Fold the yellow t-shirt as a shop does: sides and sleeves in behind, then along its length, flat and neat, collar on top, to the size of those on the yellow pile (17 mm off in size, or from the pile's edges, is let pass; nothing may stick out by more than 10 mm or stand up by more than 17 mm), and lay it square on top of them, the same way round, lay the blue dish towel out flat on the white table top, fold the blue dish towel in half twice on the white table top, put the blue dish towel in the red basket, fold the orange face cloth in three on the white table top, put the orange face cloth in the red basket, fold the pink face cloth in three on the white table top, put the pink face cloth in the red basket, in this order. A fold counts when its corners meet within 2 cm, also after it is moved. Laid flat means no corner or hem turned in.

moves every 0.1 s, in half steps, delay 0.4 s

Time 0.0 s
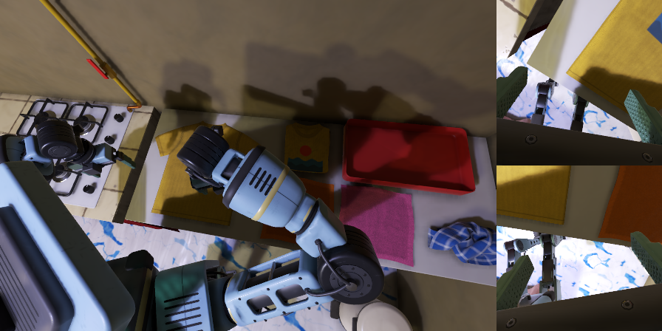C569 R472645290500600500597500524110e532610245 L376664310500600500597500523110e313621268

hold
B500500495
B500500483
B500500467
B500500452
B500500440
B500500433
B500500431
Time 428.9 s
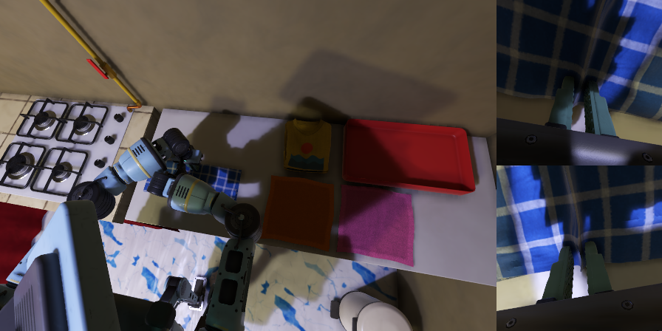C569 R414725306502599511599500485015e482662267 L420725333499600490401500516013e367658284

R500508500498500499497
L498510499
hold
R502510501
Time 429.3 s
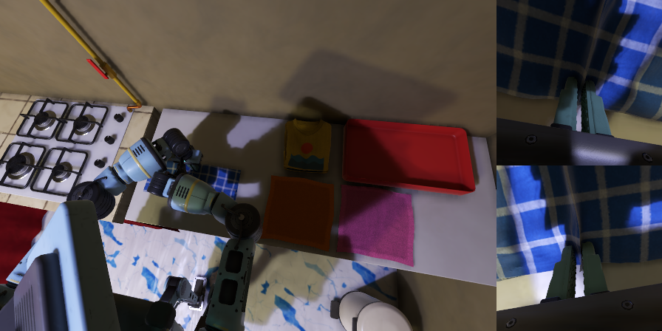C569 R414725306501599511599500485010e482662266 L420725333499600491401500516007e367658284

L497510501500500500508
R502508501500500500496
L498510499499498502508
hold
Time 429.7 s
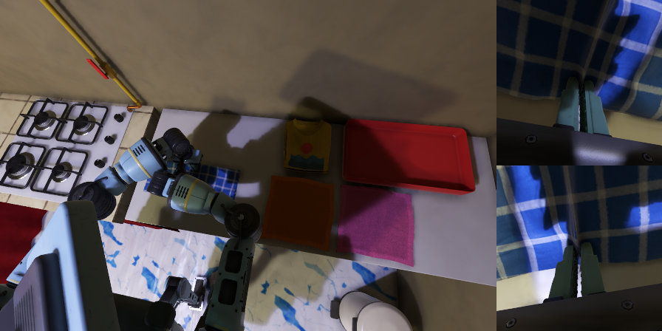C569 R414725306502599510599500485006e482662267 L420725333499599490401500516004e368658284

hold
L497510501498500499500
R500510500500500500508
hold
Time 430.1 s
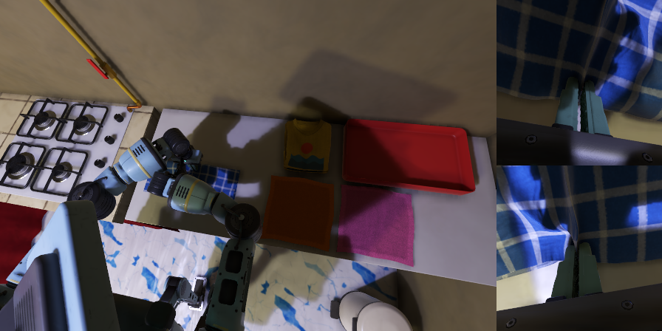C569 R414725306501599511599500485003e482662266 L420725333498600490401500515005e367658284

hold
R502508501
hold
hold
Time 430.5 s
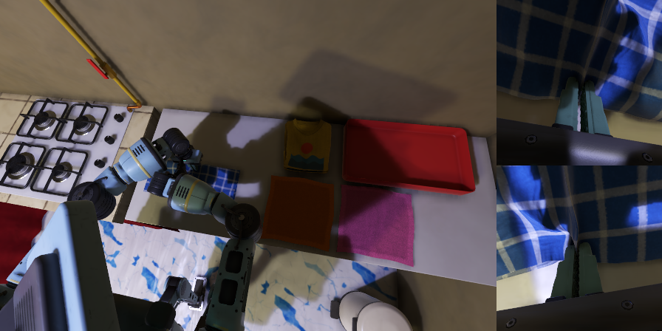C569 R414725306501599511599500485003e482662266 L420725333499599490401500515005e368658284

L498508499
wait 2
R500504500498500499504 L497502501499500502504
R500496500 L497496501
R501486503 L497486501
R500478500 L500476500500500500504
R501474498501502498500 L500474500
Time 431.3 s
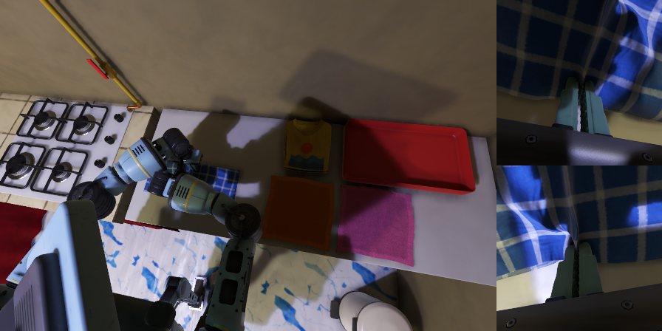C569 R414725306501599511599500485003e482662266 L420725333499599490401500515005e367658284

R500474500 L500474500
R499474502 L499474502
R500476500 L499476502
R501482498 L500482500
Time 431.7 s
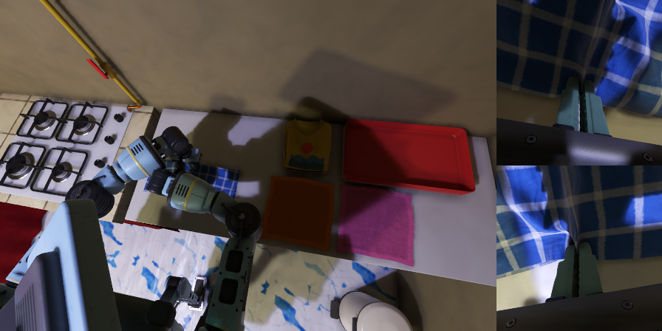C569 R415722306501600510599500485003e482660267 L419722333498599490401500515005e367656285

R500488500 L500486500
R500494500
hold
hold
